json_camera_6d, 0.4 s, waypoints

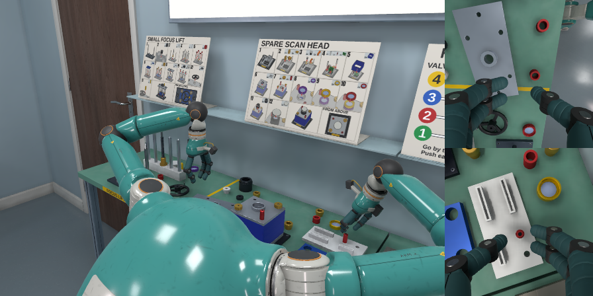R 394 243 1032, -21 76 61, 83 -19 52, 28, tips 0 -23 145, 12 22 147, -12 22 146. L -86 102 1178, -1 94 33, -65 25 -72, 28, tips 0 23 145, 12 -22 146, -12 -22 147. Base. Camera 651, 0 -94 -34
{"right": {"position": [0.394, 0.243, 1.032], "rotation": [-0.517, -0.618, 0.592, 0.830, -0.194, 0.523], "gripper": 0.028, "thumb": [0.000, -0.023, 0.145], "index": [0.012, 0.022, 0.147], "middle": [-0.012, 0.022, 0.146]}, "left": {"position": [-0.086, 0.102, 1.178], "rotation": [0.758, 0.222, -0.613, -0.652, 0.246, -0.717], "gripper": 0.028, "thumb": [0.000, 0.023, 0.145], "index": [0.012, -0.022, 0.146], "middle": [-0.012, -0.022, 0.147]}, "base": [0.000, 0.000, 0.000]}

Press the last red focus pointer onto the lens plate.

{"right": {"position": [0.388, 0.274, 1.048], "rotation": [-0.561, -0.416, 0.716, 0.824, -0.199, 0.530], "gripper": 0.029, "thumb": [0.000, -0.024, 0.145], "index": [0.012, 0.022, 0.147], "middle": [-0.012, 0.022, 0.146]}, "left": {"position": [-0.087, 0.102, 1.178], "rotation": [0.757, 0.224, -0.614, -0.654, 0.246, -0.716], "gripper": 0.028, "thumb": [0.000, 0.024, 0.145], "index": [0.012, -0.021, 0.146], "middle": [-0.012, -0.022, 0.147]}, "base": [0.000, 0.000, 0.000]}
